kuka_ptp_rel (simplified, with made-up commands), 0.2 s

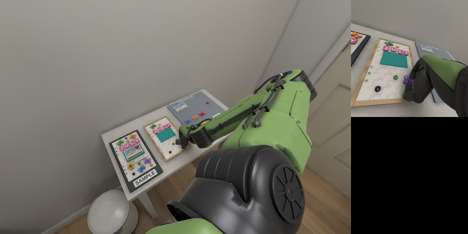R joints -53 84 128 -56 124, 327 -389 2, 12 13 -98, 74 -67 0, 11, tips 18 28 107, 18 65 108, 6 44 69, -10 40 63. Torso joints 685. Base. Head -51 48. Camera 99 -62 630, 42 -52 -75, -78 -63 0

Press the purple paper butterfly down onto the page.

PTP_REL {A1 -0.72, A2 1.55, A3 0.69, A4 -1.22, A5 1.56}
GRIP(10.8)
SET_middle({middle_x 0.0, middle_y -1.2, middle_z 2.8})
SET_ring({ring_x 0.0, ring_y -0.1, ring_z 1.0})
